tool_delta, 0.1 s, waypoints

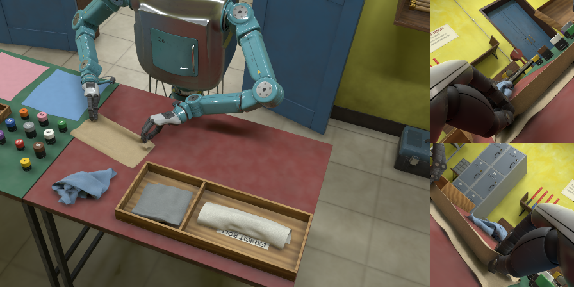R -381 1242 1362, 10 73 -68, 10 -68 -72, 0, tips 13 39 126, 19 49 125, 5 49 126. L -179 1241 1256, -54 75 -39, 61 66 44, 0, tips 15 -46 122, 21 -53 125, 4 -55 125. Base. Camera 2025, 4 70 71, 100 -6 0

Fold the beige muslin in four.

R500499500502501499501t503521492i500489496m500493497 L499499500500501502500t502493497i499508497m500504498 B500500500
